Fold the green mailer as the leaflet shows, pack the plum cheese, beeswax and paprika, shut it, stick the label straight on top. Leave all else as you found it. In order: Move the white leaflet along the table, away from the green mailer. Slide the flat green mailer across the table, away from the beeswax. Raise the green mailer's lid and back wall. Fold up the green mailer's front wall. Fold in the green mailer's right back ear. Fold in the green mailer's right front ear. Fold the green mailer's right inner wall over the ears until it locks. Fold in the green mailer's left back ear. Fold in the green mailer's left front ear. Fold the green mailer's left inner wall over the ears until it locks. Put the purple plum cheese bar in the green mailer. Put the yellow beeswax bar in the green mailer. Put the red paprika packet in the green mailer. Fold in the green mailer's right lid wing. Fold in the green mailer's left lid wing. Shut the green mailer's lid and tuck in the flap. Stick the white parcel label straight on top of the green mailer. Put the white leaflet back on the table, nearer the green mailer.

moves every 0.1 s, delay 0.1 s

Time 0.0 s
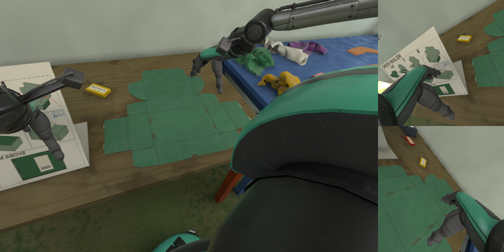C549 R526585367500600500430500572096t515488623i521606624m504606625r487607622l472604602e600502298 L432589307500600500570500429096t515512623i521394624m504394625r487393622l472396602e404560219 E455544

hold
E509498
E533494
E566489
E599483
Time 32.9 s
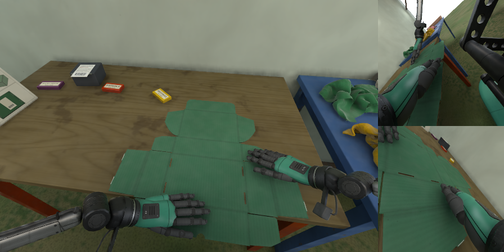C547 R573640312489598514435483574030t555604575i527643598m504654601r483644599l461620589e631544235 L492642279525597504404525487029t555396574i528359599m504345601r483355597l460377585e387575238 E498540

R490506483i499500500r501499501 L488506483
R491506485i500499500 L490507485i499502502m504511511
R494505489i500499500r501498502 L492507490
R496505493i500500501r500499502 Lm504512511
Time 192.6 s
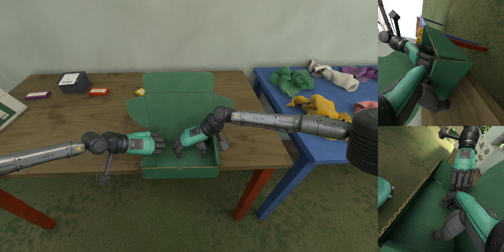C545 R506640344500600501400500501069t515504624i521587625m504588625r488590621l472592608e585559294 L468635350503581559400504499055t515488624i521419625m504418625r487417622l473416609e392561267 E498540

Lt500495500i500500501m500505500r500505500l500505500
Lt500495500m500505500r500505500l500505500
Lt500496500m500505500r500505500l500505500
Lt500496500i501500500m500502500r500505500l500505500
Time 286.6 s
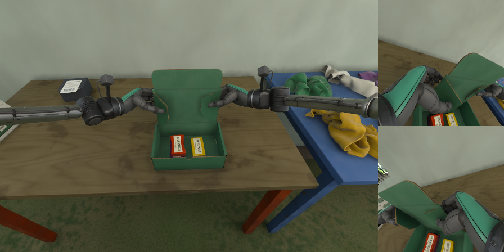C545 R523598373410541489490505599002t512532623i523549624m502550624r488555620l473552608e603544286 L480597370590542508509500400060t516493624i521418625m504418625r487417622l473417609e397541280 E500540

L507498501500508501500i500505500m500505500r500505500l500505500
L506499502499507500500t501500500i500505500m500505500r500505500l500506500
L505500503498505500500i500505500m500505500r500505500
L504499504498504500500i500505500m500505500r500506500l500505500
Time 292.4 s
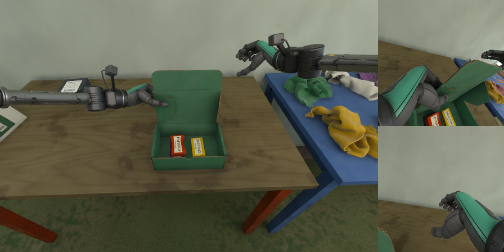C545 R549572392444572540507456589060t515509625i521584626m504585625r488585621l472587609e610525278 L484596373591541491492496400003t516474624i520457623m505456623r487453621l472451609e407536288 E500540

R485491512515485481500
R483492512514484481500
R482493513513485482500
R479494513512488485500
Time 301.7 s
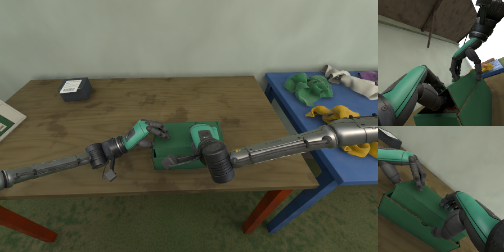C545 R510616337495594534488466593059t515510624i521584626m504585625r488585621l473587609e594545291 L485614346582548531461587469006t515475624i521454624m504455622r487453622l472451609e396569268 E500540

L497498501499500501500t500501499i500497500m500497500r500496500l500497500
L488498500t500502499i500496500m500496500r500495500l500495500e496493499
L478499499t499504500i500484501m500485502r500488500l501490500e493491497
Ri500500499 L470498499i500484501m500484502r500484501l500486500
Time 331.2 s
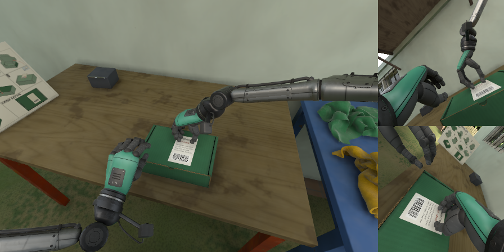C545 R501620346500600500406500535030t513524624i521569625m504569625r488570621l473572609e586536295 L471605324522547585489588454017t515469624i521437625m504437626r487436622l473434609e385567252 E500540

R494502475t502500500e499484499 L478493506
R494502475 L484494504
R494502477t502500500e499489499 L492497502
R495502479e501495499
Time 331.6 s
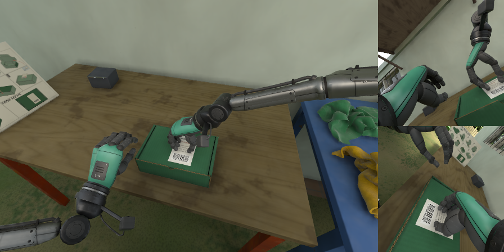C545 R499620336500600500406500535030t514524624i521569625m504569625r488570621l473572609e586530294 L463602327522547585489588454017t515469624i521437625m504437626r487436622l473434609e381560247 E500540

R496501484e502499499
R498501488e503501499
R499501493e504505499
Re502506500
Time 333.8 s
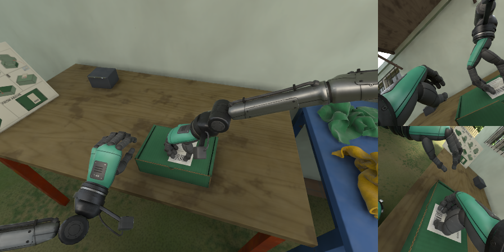C545 R497620330499600500406500535027t515527624i521570625m504569625r488570621l473572609e587530294 L463602326522547585490588454017t515469624i521437625m504437626r487436622l473434609e381560246 E500540

Rt500496501
Rt499496500
hold
Rt499496500i500501500m501503500r500501500l500501500
R501501500t500493500i500505500m501508500r500505500l500505500
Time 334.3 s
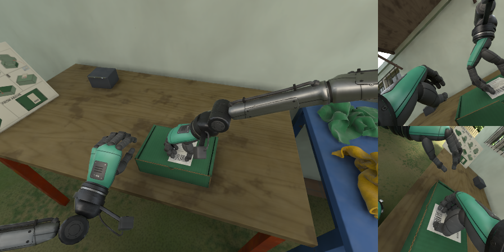C545 R497620330499600500406499535032t515523624i521570625m504569625r488570621l473572609e587530294 L463602326522547585490588454017t515469624i521437625m504437626r487436622l473434609e381560246 E500540

R501502499t500493500m501509500
R501503499m500507500
R501505499t500495500
hold
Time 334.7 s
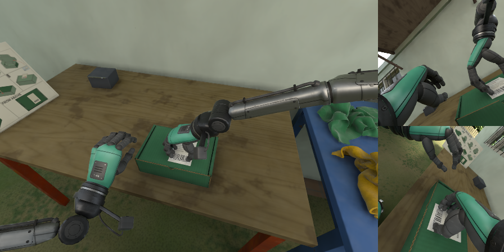C545 R497620330499600500406499535042t515519624i521575625m505577625r488575621l473577609e587530294 L463602327522547585490588454017t515469624i521437625m504437626r487436622l473434609e381560246 E500540

Rt501500500
Rt501507500i500497500m500499500
Rt501513498i500494499m500497500
Rt502518497i500492499m500496500
R500501500t502515497
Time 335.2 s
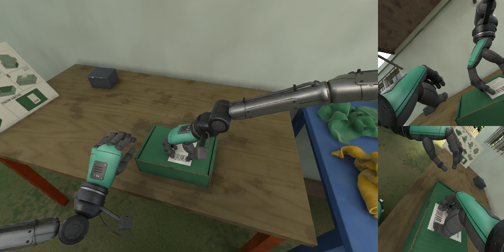C545 R497621330500600500406499535033t515525623i521570624m504576624r488575621l473577609e587530294 L463602327522547585490588454017t515469624i521437625m504437626r487436622l473434609e381560247 E500540

R502496502t500491502i500505501m500499501
R504494509m499500501
R504495515
R503498511
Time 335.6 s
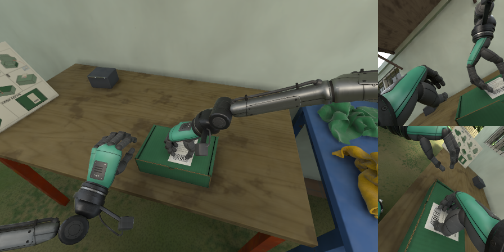C545 R498619332499600500406499535036t515522624i521573625m504574625r488575621l473577609e588530293 L463602326522547585490588454017t515469624i521437625m504437626r487436622l473434609e381560246 E500540

hold
Rt500499500
hold
R500497502t500495500i500505500m500504500r500504500l500504500
R500493508t500492500i500508500m500507500r500508500l500506500
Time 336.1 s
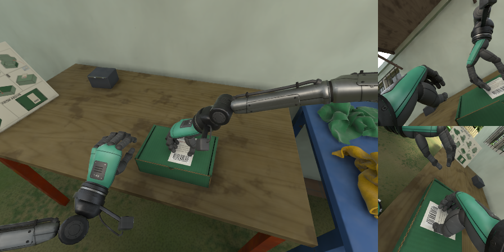C545 R499619334499600500406499535039t515520624i521574625m504574625r488575621l473577609e588532293 L463602326522547585490588454017t515469624i521437625m504437626r487436622l473434609e381560246 E500540

R501490512
R503488510r500504500l500504500
R507486505500499499500
R512486500
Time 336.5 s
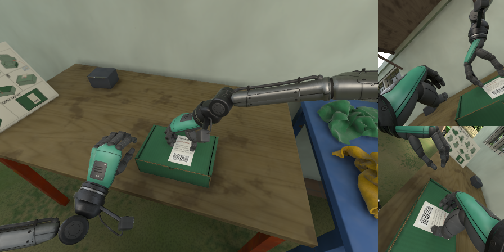C545 R499615337499600500406499535054t515512624i521581625m503581625r488582621l473583609e589532293 L463602326522547585490588454017t515469624i521437625m504437626r487436622l473434609e381560246 E500540

R518485495500500500500
R524485490
R531484487e529491481
R537484483e532490476
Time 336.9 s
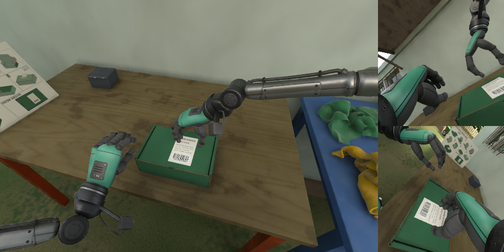C545 R506609336500600500406500535054t515512624i521582625m504581625r488582621l473585609e596530289 L463602326522547585490588454017t515469624i521437625m504437626r487436622l473434609e381560246 E500540

R540484480
R542484477
R534488480
R518494489
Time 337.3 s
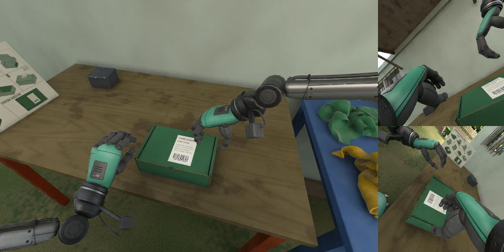C545 R523602328500600501406499535054t515512624i521582625m504581625r488582621l473585609e612527276 L463602326522547585490588454017t515469624i521437625m504437626r487436622l473434609e381560246 E500540

hold
hold
hold
hold
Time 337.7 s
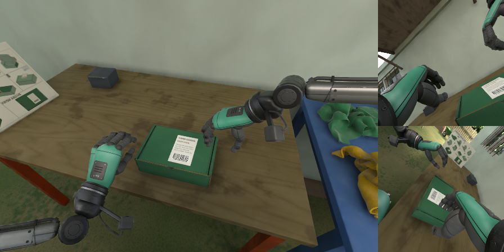C545 R527601325500600500406500535054t515512624i521582625m504581625r488582621l473585609e616528272 L463602326522547585490588454017t515469624i521437625m504437626r487436622l473434609e381560246 E500540

R501500499
R502500499
hold
hold
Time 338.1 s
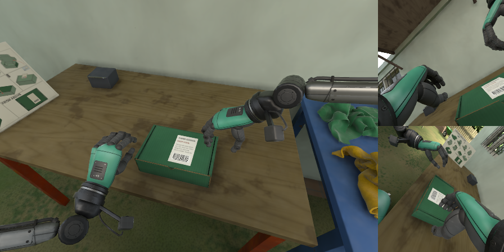C545 R527601325500600500406500535054t515512624i521582625m504581625r488582621l473585609e616528272 L463602326522547585490588454017t515469624i521437625m504437626r487436622l473434609e381560246 E500540

hold
R512499495500501500500 L486493510498507507500t500505500i500495500m500495500r500495500l500496500
R525497489500502500500e518502477 L473486520496514515500t500511500i500489500m500489500r500490500l500490500
R531496486500502500500e521504470 L466482523494516518500t500516500i500484500m500486500r500487500l500486500
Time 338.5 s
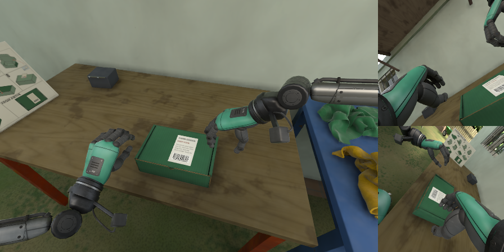C546 R531601323500600500407500536055t515512624i521582625m504581625r488582621l473585609e617528270 L459600329524550583480586453022t515472624i521435625m504434626r487433622l473432609e379557244 E500540

R530497486500502500500e519506470 L466483522492514518500t500512500m500489500r500489500
R530498487500502499500 L466484522489511517500l500494500
R529498489500502499500 L468484522488508516500
R523498491500502500500 L474487517489505513500
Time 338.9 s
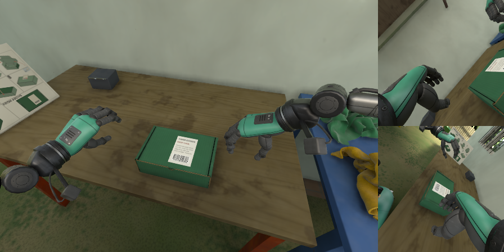C545 R544600318500600500408500538055t515512624i521582625m504581625r488582621l473585609e625531257 L445595339524567571451571450049t515485624i521421625m504421626r487421622l473419609e375543234 E500540

R516498493 L480491511491502509500
R513498494499501500500 L485493508493501507500
R512499495499501499500 L489492507494502506500
R514499494500501499500 L486491509492501507500
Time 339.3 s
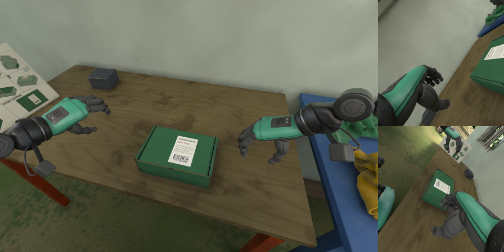C545 R551599315500600500409500540055t515512624i521582625m504581625r488582621l473585609e629535248 L437591343516578561440557444050t515486624i521420625m504421626r487421622l473418610e375540232 E500540

R521498491500502500500 L476489514487499509500
R528497488500502500500 L469486517483495510500
R530497488500502500500 L467483516481489507500e502506515
R530497488500502500500e502511481 L466483515480483503500e502512517
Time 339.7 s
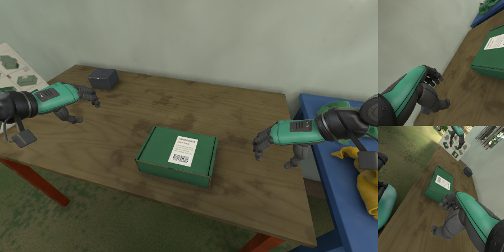C545 R560598311500600501410500543055t515512624i521582625m504581625r488582621l473585609e631538237 L426587349504590544436537432050t515486624i521420625m504421626r487421622l473418610e375540235 E500540

R529497487499503500500e501516468 L466485514482479500500e503509510
R531497486500503499500e499516466 L462485513483475499500e505509519
R529497487500502500500 L465484511486473498500e505511520
R525498489499502500500 L469487507489472498500e505508518
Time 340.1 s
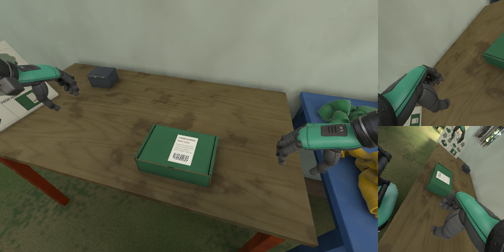C546 R572596305500600501411500546055t515512624i521582625m504581625r488582621l473585609e632544223 L411579353495598520461516409050t515486624i521420625m504421626r487421622l473418610e376543241 E500540

R519499492 L470488507491471498500e504504515
R513498495 L471489507492471498500
R507499498 L472490505493471498500
L472490504495471498500
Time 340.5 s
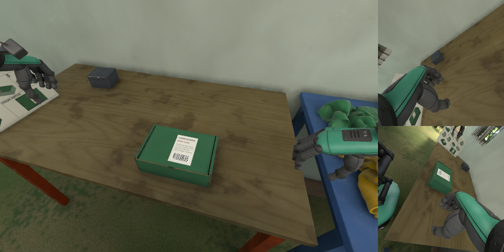C545 R580596302500600500412500547055t515512624i521582625m504581625r488582621l473585609e631548215 L398574355494600504503504400050t515486624i521420625m504421626r487421622l473418610e378545248 E500540

L473489503496471498500
L474490502497471498500
L475490501497471499500
L476491501498470499500
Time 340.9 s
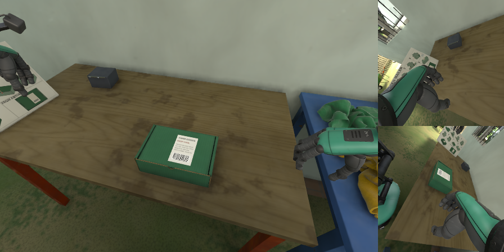C545 R580596302500600500412500547055t515512624i521582625m504581625r488582621l473585609e631548215 L386570356498600497545498411050t515486624i521420625m504421626r487421622l473418610e381546255 E500540

L477491501499470498500
L477492501499471498500e508493516
L477492500499471498500
L478492500500470498500
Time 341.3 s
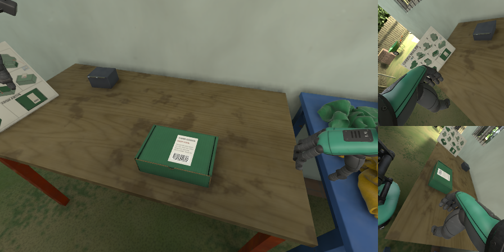C545 R580596302500600500412500547055t515512624i521582625m504581625r488582621l473585609e631548215 L376566356504600495579494439050t515486624i521420625m504421626r487421622l473418610e384545262 E500540

L480493500500470498500
L483493500500474498500
L490496500500485500500
hold
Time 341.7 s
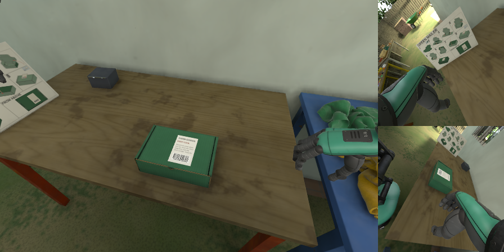C545 R580596302500600500412500547055t515512624i521582625m504581625r488582621l473585609e631548215 L368564356509600498596491475050t515486624i521420625m504421626r487421622l473418610e389543270 E500540

L500500499
hold
hold
hold
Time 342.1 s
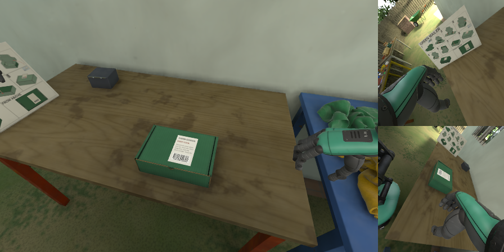C545 R580596302500600500412500547055t515512624i521582625m504581625r488582621l473585609e631548215 L368564356508600498597492476050t515486624i521420625m504421626r487421622l473418610e390543271 E500540

R499499500 L501500501
R499499501
hold
R500500500
hold
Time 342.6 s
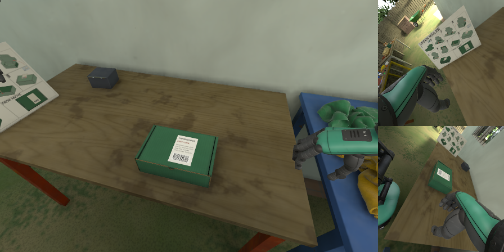C545 R580596302500600500412500547055t515512624i521582625m504581625r488582621l473585609e631548215 L368564357508600498597492476050t515486624i521420625m504421626r487421622l473418610e390543271 E500540

hold
B501503500
B503509499
B506518497
L496502501500500499500 B508527496
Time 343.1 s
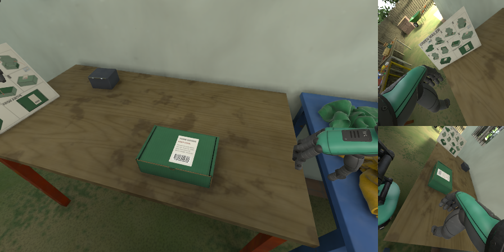C545 R579596302500600500412500547055t515512624i521582625m504581625r488582621l473585609e630548216 L368563357508600498597492476050t515486624i521420625m504421626r487421622l473418610e389543271 E500540

L495503501 B511536495
B514543494
B516550493
B517555492
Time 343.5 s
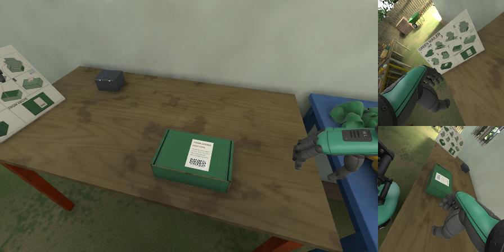C545 R580596302500600500412500547055t515512624i521582625m504581625r488582621l473585609e633548215 L368563357508600498597491476050t515486624i521420625m504421626r487421622l473418610e392543270 E500540

B519559492
B520563491
B521566491
B522568490
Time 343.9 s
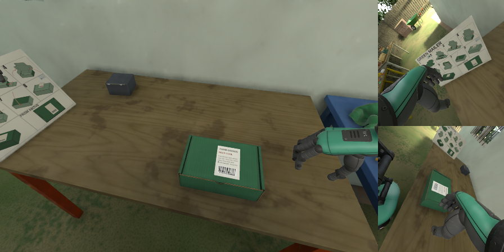C545 R579596302500600500412500547055t515512624i521582625m504581625r488582621l473585609e634548215 L368563357508600498597491476050t515486624i521420625m504421626r487421622l473418610e393543270 E500540

B522568491
B521567491
B520565491
B520562491
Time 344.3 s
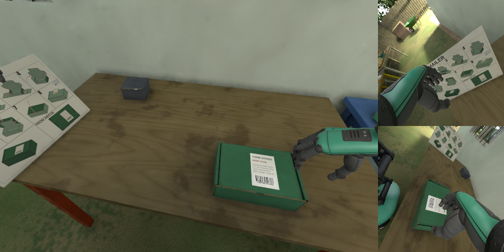C545 R580596302500600500412500547055t515512624i521582625m504581625r488582621l473585609e635548215 L368564356509600498597491476050t515486624i521420625m504421626r487421622l473418610e393543269 E500540

B519557492
B517551493
B514545493
B512539494
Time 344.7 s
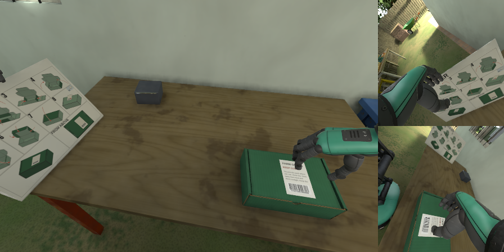C546 R580596302500600500412500547055t515512624i521582625m504581625r488582621l473585609e634548215 L368564356509600498597491476050t515486624i521420625m504421626r487421622l473418610e393543270 E500540

B509531496
B507523497
B504514498
hold
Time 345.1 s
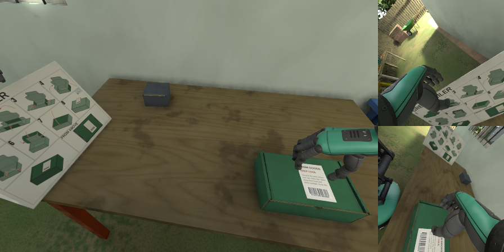C545 R580596302500600500412500547055t515512624i521582625m504581625r488582621l473585609e632548215 L368564356509600498597491476050t515486624i521420625m504421626r487421622l473418610e391543271 E500540

hold
hold
hold
hold
